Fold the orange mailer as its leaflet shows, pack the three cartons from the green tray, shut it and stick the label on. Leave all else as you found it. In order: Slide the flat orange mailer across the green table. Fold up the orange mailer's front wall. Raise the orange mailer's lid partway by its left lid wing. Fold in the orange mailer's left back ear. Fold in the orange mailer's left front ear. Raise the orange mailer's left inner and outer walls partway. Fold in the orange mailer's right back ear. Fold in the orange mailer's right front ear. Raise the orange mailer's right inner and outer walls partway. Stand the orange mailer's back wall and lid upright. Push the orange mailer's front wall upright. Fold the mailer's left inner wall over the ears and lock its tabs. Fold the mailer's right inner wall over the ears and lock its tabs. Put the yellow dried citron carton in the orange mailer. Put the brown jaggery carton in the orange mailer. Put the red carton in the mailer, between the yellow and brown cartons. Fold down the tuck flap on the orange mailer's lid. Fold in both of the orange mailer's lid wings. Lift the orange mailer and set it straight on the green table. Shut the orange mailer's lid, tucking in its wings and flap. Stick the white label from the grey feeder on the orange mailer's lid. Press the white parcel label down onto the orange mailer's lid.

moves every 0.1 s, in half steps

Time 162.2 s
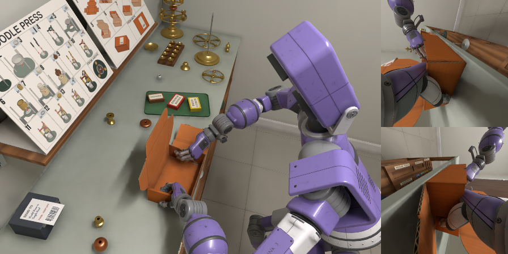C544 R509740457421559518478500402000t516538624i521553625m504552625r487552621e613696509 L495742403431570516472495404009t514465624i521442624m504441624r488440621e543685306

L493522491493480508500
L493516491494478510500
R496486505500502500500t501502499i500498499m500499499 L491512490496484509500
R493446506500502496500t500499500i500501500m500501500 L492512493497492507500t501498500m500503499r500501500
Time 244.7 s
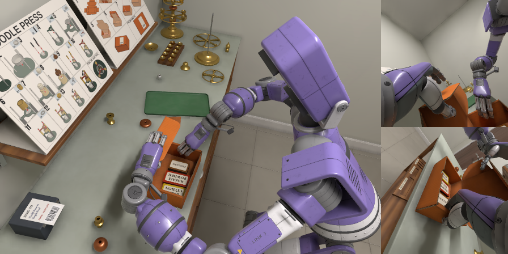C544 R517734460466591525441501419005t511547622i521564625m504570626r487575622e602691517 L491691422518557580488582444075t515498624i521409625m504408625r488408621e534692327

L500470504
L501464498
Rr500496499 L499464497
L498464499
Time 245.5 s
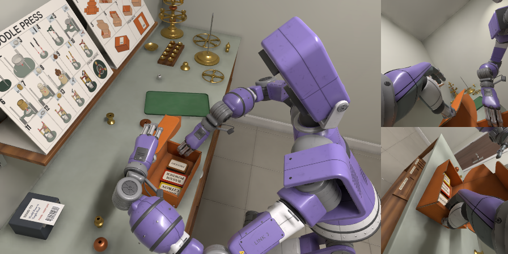C544 R517735460466591525441501419009t511545622i521566625m504571626r487575622e602691517 L487675412517560579489580442075t515498624i521409625m504408625r488408621e531685322

Rt500499500i500501500m500502500r500503500 L475488466476488501500
Rt500498500i500502500m500503500r500503500 L477504487471486501500
Rt501485501i500508500m500507500r500507500 L479514498471486501500
Rt502478501i500511500m500509499r500509500 L480518501470484501500
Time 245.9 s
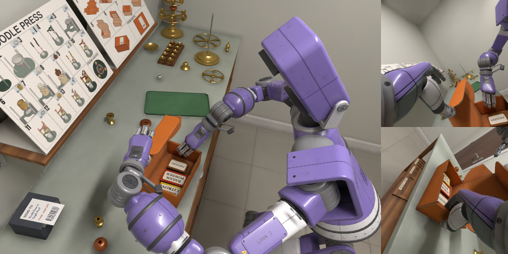C544 R517734460466591525441501419024t512536623i521572625m503577626r487581622e602691517 L481677409508575566495566425074t515498624i521409625m504408625r488408621e530676318

R500482500t503481501i500508500m500505499r500505500 L482518501470484501500
R500444500t502489501i500502500m501500500r501500500 L481518503470484501500
R504418506494500498500t501492501i500502500m501501500r500501500 L481518503469484502500
R513416520485502494500t501489500i500508500m500507500r500507500 L481518503469484502500
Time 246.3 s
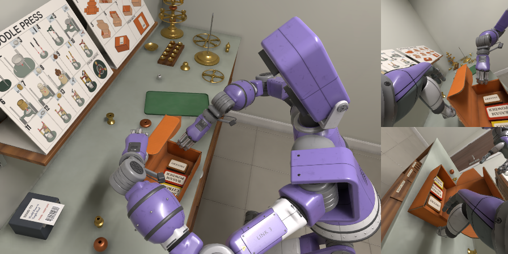C544 R518722461467592522441499419046t514519624i521579625m504580625r487585622e600687519 L477681409501588547505547412074t515498624i521409625m504408625r488408621e528670317

R521426532476504490500t501485500i500513500m500513500r500513500 L483518504471484501500
R525434538470504488500t500485500i500514500m500513500r500513500 L483518506470484501500e485466509
R523440539468504487500i500507500m500507500r500507500 L485514505476486501500
R513438542468506489500i500501500m500501500r500501500 L491506501488492502500
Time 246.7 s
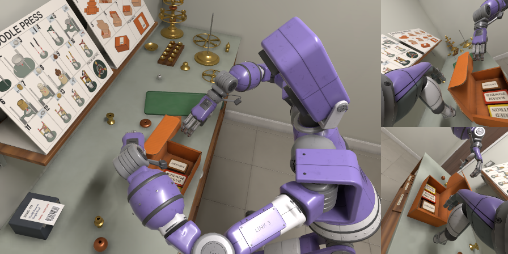C544 R523708468476597503438487423076t515503624i521593625m504594625r487598622e609673526 L473685409496596529515529405074t515498624i521409625m504408625r488408621e525663319

R499430540469508492500i500499500m500498500r500497500
R479422535472510495500r500496500e504472506
R459424527475510497500r500496500e478490502
R446430521479510498500r500497500e457508495
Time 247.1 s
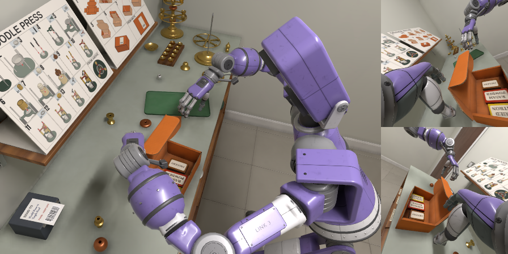C544 R517691475478596485432474432075t515502624i521592625m504592625r487594622e610667528 L473685409496596528515529405074t515498624i521409625m504408625r488408621e525663319

R434446508486506498500e434524486
R420472489492500499500e410530477
R410494477499496497500 L500502500
R408502471501494498500
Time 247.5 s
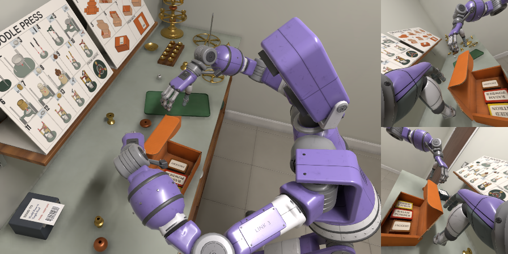C544 R500685472481596479432472432075t515502624i521592625m504592625r488593622e591672523 L473685409496596528515529405074t515498624i521409625m504408625r488408621e525663319

R428504475503494499500
R464504488
hold
R502500501
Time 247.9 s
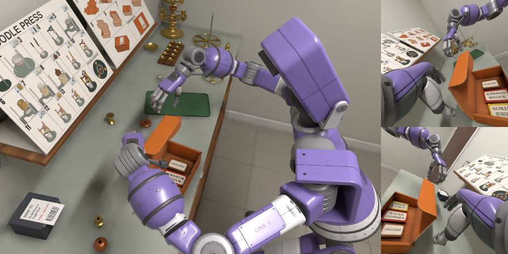C544 R493686470482596480433473431075t515502624i521592625m504592625r487593622e581674518 L473685409496596528515529405074t515498624i521409625m504408625r488408621e525663319

hold
hold
L539492479501506507500
L581486459504510517500
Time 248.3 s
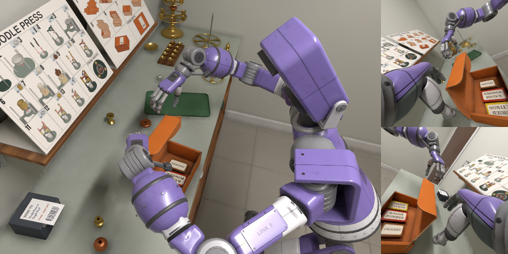C544 R492686470481596480433473431075t515502624i521592625m504592625r487593622e581674518 L478684406493595529511530405074t515498624i521409625m504408625r488408621e526663316

L598490455505514519500
L599504469503518520500e563494429
L585532502496520520500e537498461
L573556532491524518500e509512495
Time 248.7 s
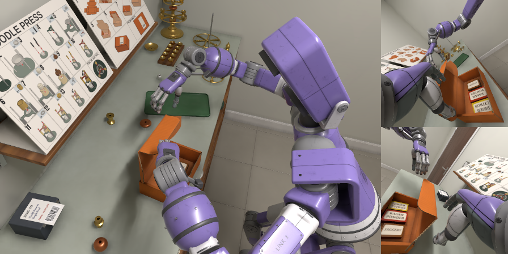C544 R493686470481596480433473431075t515502624i521592625m504592625r487593622e581674518 L498688403482593530493530405074t515498624i521409625m504408625r488408621e538663302

L564568545489526517500e493524512
L556570553489524517500e481526527
L541574564492520514500
L519570570496514509500
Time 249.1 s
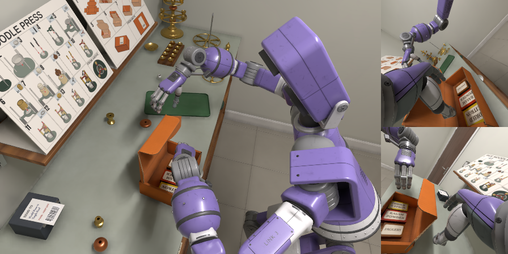C544 R493686470481596480433473431075t515502624i521592625m504592625r487593622e581674518 L508704415476593528474521406074t515498624i521409625m504408625r488408621e534669308

L506570576498510506500
L499568577496508505500
L496570580497508503500
L493570575499508504500
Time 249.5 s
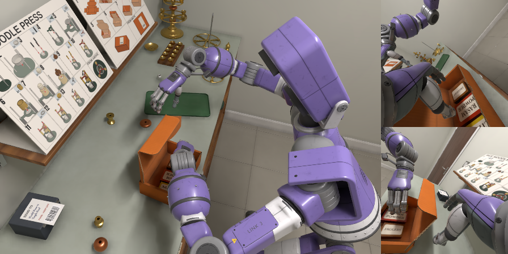C544 R493686470481596480433473431075t515502624i521592625m504592625r487593622e581674518 L508719432475593527468518407074t515498624i521409625m504408625r488408621e527679324

L493582560
L492584536501502503500
L493568517
L496544505e503512508
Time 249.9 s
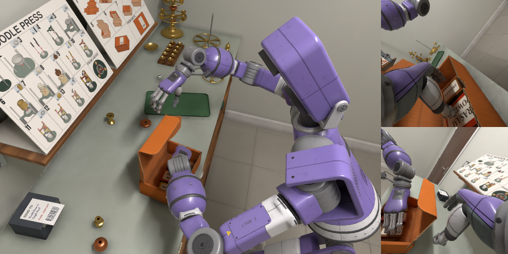C544 R493686470481596480433473431075t515502624i521592625m504592625r487593622e581674518 L507735440474593528465518408074t515498624i521409625m504408625r488408621e528688334

L498522499e499502502
Lt501500500
hold
hold
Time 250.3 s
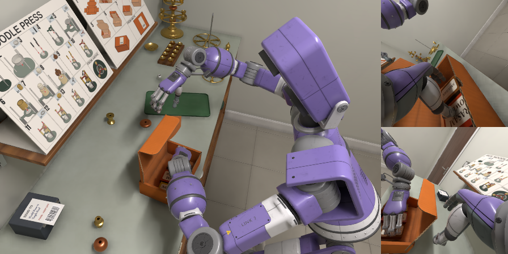C544 R493686470481596480433472431075t515502624i521592625m504592625r487593622e581674518 L507736440473592527466517408074t513498624i521409625m504408625r488408621e527688334

L492506503t503501501
L488504508
L483504510
L483506510
